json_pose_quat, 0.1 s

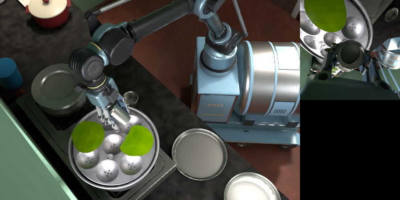R 696 629 335, -26 13 -96, -45 -89 0, 58. Camera 533 1147 1317, 5 -51 -86, -100 -6 -2
{"arm": {"position": [0.696, 0.629, 0.335], "rotation": [0.033, -0.962, 0.231, 0.143], "gripper": 0.058}}

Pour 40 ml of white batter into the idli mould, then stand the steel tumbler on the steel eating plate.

{"arm": {"position": [0.698, 0.627, 0.333], "rotation": [0.051, -0.953, 0.228, 0.193], "gripper": 0.020}}
